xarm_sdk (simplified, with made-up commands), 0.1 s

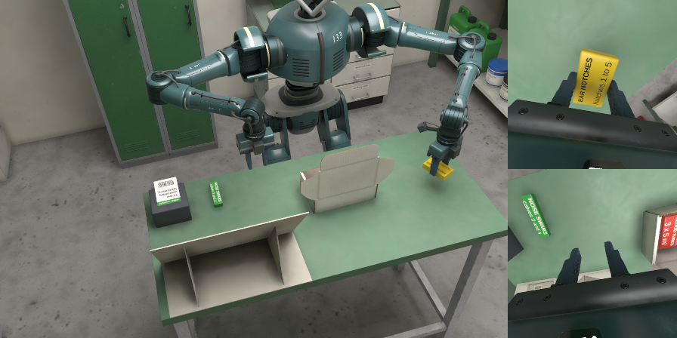R 333 -279 983, 0 0 -100, -1 100 0, 40. L 470 294 908, -1 -1 -100, -39 92 0, 49. Base. Camera 1485 -531 2122, -70 14 -70, 26 96 -6
right.set_servo_cartesian([333.0, -279.4, 982.9, 179.8, 0.3, -179.6])
right.set_gripper_position(307)
left.set_servo_cartesian([470.4, 293.7, 908.0, -179.9, -0.4, -157.0])
left.set_gripper_position(381)
base.move(0.0, 0.0, 0.0)

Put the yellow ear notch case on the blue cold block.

right.set_servo_cartesian([333.0, -279.4, 982.8, 179.8, 0.3, -179.6])
left.set_servo_cartesian([470.4, 293.9, 921.7, -179.6, -0.9, -166.0])
left.set_gripper_position(362)
base.move(-0.1, 0.0, 0.0)
